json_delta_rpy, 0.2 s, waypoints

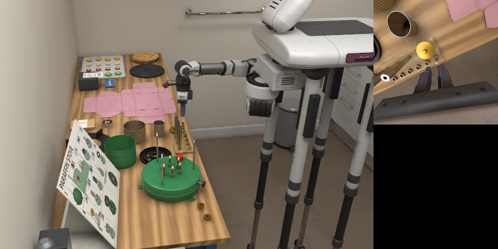R 504 -311 881, 0 0 -100, -25 -97 0, 22. Base. Camera 802 1393 1768, -16 -86 -48, -98 18 1

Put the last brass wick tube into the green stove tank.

{"arm": {"position": {"x": -0.6, "y": -1.9, "z": -11.0}, "rotation": {"roll": -0.3, "pitch": -0.1, "yaw": -0.1}}, "base": {"forward": 0.0, "left": 0.1, "turn_left": 0.0}}
